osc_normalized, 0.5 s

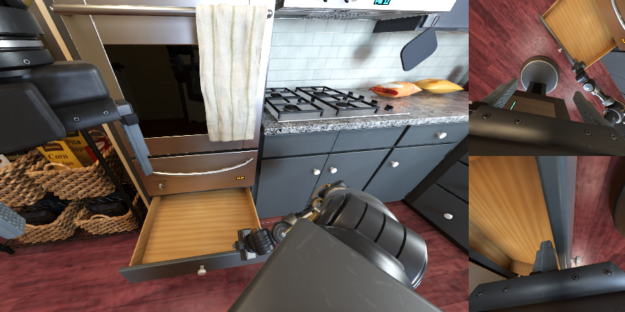R 350 -300 445, 53 14 -84, -75 54 -38, 0. L 315 -27 1073, 0 0 -100, 0 -100 0, 110. Camera 113 -61 1208, 58 -56 -59, -70 -72 0

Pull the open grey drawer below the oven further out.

[0.016, -0.014, 0.062, -0.019, -0.022, 0.009, 0.45, 0.033, -0.030, -0.019, -0.039, 0.039, 0.041, -0.27]
